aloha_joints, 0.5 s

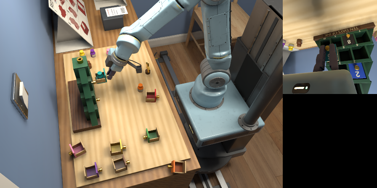R joints 16 9 7 125 1 22 -18, 504 -68 920, 46 -2 -89, 5 100 0, 11. Torso joints 380. Camera 552 618 1678, -16 -59 -79, -97 25 0
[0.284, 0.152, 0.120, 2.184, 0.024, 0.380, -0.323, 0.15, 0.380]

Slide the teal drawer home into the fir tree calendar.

[0.281, 0.173, 0.114, 2.153, 0.014, 0.389, -0.321, 0.00, 0.380]
